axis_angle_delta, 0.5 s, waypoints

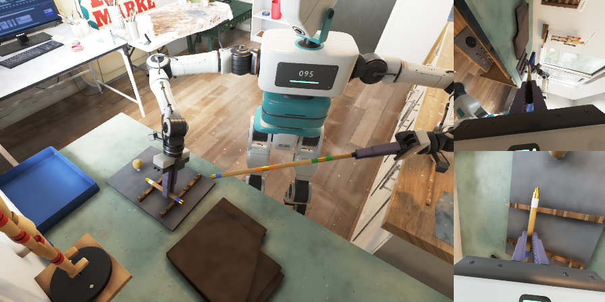R 503 -443 859, 35 -16 -92, -83 41 -38, 13. L 387 177 1036, 18 -96 -21, 39 -13 91, 14. Base. Camera 971 -147 1612, -68 -11 -73, -15 99 -1

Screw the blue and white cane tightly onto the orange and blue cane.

right position: 0.0 0.0 1.8; rotation: 0.99 0.14 0.02 0.5; gripper: 0.9
left position: -0.2 0.2 0.4; rotation: -0.24 0.96 0.14 21.1; gripper: 0.0
base: 0.0 0.0 0.0
